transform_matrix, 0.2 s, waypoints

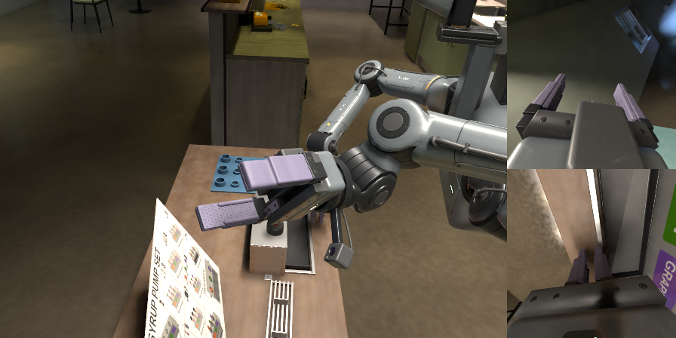R 392 -261 831, 0 0 -100, 98 21 0, 16. L 434 585 1490, 64 73 22, 55 -25 -80, 94. Base. Camera 323 923 1748, 21 -82 -53, -96 -27 3
right matrix: -0.208 0.978 -0.001 0.392 0.978 0.208 -0.001 -0.261 -0.001 -0.001 -1.000 0.831; gripper: 0.016
left matrix: 0.531 0.554 0.642 0.434 -0.632 -0.246 0.735 0.585 0.565 -0.795 0.219 1.490; gripper: 0.094
base: 0.000 0.000 0.000

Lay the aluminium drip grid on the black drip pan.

right matrix: -0.200 0.980 -0.001 0.374 0.980 0.200 -0.001 -0.257 -0.001 -0.001 -1.000 0.844; gripper: 0.025
left matrix: 0.531 0.554 0.641 0.434 -0.631 -0.246 0.735 0.585 0.565 -0.795 0.219 1.490
